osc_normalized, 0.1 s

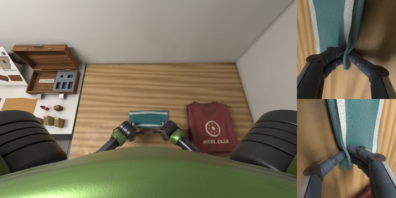R 268 -108 21, 55 0 -84, 84 0 55, 4, tips 0 -11 145, 12 9 148, -12 11 148. L 265 109 21, 55 -1 -84, -84 0 -55, 3, tips 0 11 145, 12 -9 147, -12 -9 147. Base. Head 0 68. Camera 87 0 963, 38 0 -93, 0 -100 0

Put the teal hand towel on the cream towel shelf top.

[0.005, -0.001, 0.011, 0.001, -0.006, 0.000, 1.00, 0.000, 0.000, 0.000, 0.000, 0.000, 0.000, 0.000, 0.000, 0.000, 0.005, -0.001, 0.011, -0.001, -0.007, 0.000, 1.00, 0.000, 0.000, 0.000, 0.000, 0.000, 0.000, 0.000, 0.000, 0.000, 0.000, 0.000, 0.000, 0.000, 0.000]
